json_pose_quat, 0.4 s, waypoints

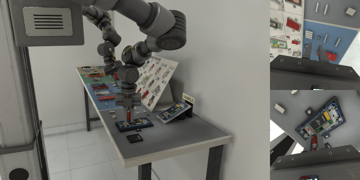R 314 30 42, 1 0 -100, 94 -34 1, 15. L 338 348 133, 35 5 -94, -94 1 -35, 22. Base. Camera 106 -773 430, 27 92 -29, 96 -28 0
{"right": {"position": [0.314, 0.030, 0.042], "rotation": [0.002, 0.818, 0.575, 0.002], "gripper": 0.015}, "left": {"position": [0.338, 0.348, 0.133], "rotation": [0.143, -0.695, 0.697, -0.105], "gripper": 0.022}, "base": [0.000, 0.000, 0.000]}

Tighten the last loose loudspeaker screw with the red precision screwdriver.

{"right": {"position": [0.313, 0.030, 0.041], "rotation": [0.002, 0.745, 0.667, 0.002], "gripper": 0.000}, "base": [0.000, 0.000, 0.001]}
